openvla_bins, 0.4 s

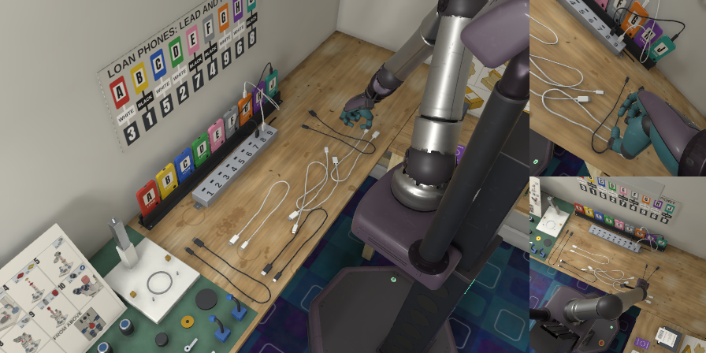R 300 -157 1539, 20 72 66, -83 -23 50, 11, tips 18 29 107, 18 66 108, 6 44 75, -10 40 66, -21 39 60. Base. Camera 1168, 0 -65 -76

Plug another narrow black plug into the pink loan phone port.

98 115 144 136 186 207 29 128 128 128 128 128 128 128 128 128 128 128 128 128 128 128 128 128 128
